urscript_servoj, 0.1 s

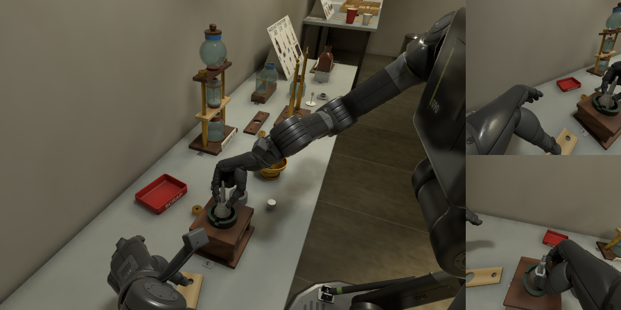R joints 37 15 -63 106 3 -82 95, 458 46 141, 15 42 -90, 95 -32 0, 9, tips 15 29 124, 15 61 125, 7 45 62, -10 42 56, -22 42 51. L joints 25 39 -13 83 84 -62 -14, 518 253 162, -5 -56 -83, -92 34 -17, 96, tips 15 12 123, 21 -106 124, 4 -106 125, -13 -107 122, -28 -104 102. Torso joints 328. Base. Camera 311 547 650, 20 -79 -58, -96 -26 2
servoj([0.6524, 0.2539, -1.1027, 1.8429, 0.0549, -1.4299, 1.6582]) # right
rq_move(231) # right
set_thumb([0.015, 0.029, 0.124]) # right
set_index([0.015, 0.061, 0.125]) # right
set_middle([0.007, 0.045, 0.062]) # right
set_ring([-0.010, 0.042, 0.056]) # right
set_little([-0.022, 0.042, 0.051]) # right
servoj([0.4305, 0.6736, -0.2201, 1.4503, 1.4630, -1.0858, -0.2359]) # left
rq_move(0) # left
set_thumb([0.015, 0.012, 0.123]) # left
set_index([0.021, -0.106, 0.124]) # left
set_middle([0.004, -0.106, 0.125]) # left
set_ring([-0.013, -0.107, 0.122]) # left
set_little([-0.028, -0.104, 0.102]) # left
set_torso([0.328])
set_base([0.000, 0.000, 0.0000])

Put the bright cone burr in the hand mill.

servoj([0.6457, 0.2544, -1.1051, 1.8339, 0.0483, -1.4173, 1.6603]) # right
rq_move(255) # right
set_thumb([0.017, 0.047, 0.118]) # right
set_index([0.018, 0.044, 0.119]) # right
set_ring([-0.011, 0.042, 0.056]) # right
